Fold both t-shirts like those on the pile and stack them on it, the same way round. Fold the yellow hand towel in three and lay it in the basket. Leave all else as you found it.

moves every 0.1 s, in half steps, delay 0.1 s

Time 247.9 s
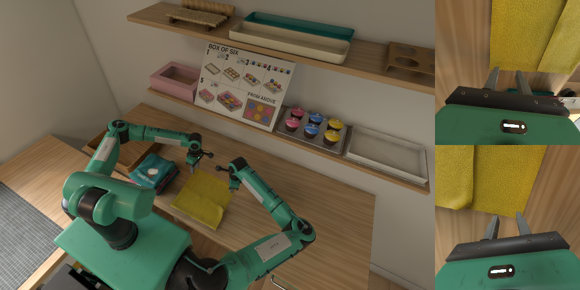C548 R518758400491600504515497599038e572705318 L466758430492599487450485415038e380682437

R501514515496532492500 L505512510511500493500
R503512511496534492500 L506512508511500491500
R502510507496534492500 L502510507513500492500
R501508504496532494500 L501506504513500494500
R499504504497524495500 L501502503508500494500
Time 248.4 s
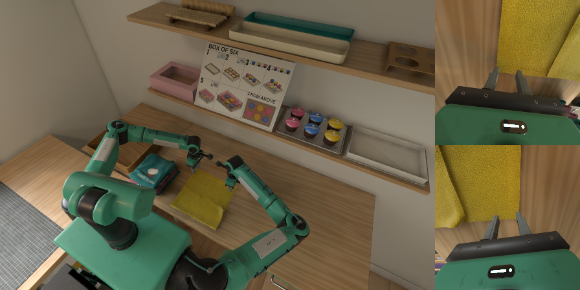C548 R518762404498600501543500590038e569707323 L468762433498600497449497414038e378683437

R499500502499512497500
L499500497
R501498498500500500500
hold
hold
R500504500 L500504500
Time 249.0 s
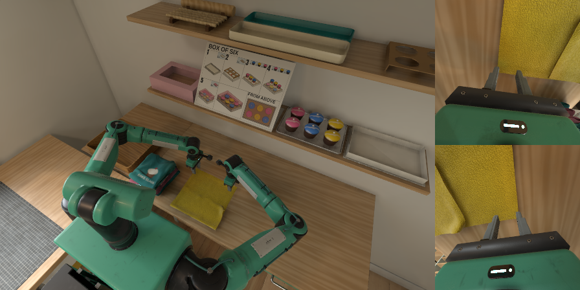C548 R518762405500600500550500586038e567707325 L468762433500600500450500414038e377684437

R502512501 L500512500502500501500
R502518501 L500518500
R504518501 L500518500
R502516501 L500516500
R501514498 L501514498
